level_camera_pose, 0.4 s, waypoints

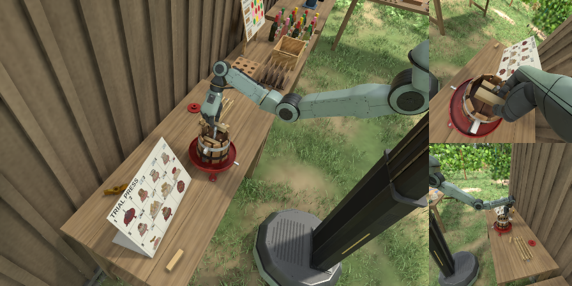R 76 903 915, 14 99 9, -50 15 -85, 8, tips 20 37 148, 22 73 150, 8 54 76, -13 52 67. Base. Camera 1158, 6 75 65, 100 -8 0
R519726479514599509450515415008t500500500i500500500m500500500r500500500 B500500500

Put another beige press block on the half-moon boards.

R519727479514599510450516415000t501512497i502486496m500500501r500499500
